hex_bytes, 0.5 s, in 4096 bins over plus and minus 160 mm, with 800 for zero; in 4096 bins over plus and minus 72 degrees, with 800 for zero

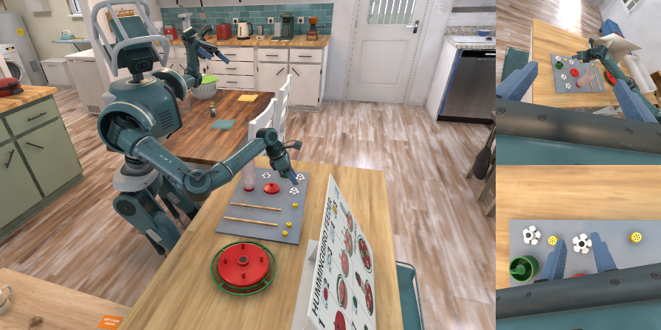R 149 646 931, 49 87 -1, -2 0 -100, 36. L -141 279 1336, 66 38 -65, -55 -34 -76, 110. Base. Camera 718, -2 53 85, 100 4 0

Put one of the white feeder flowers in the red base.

74A8049528008207F6ACC800800800800800800000800800800
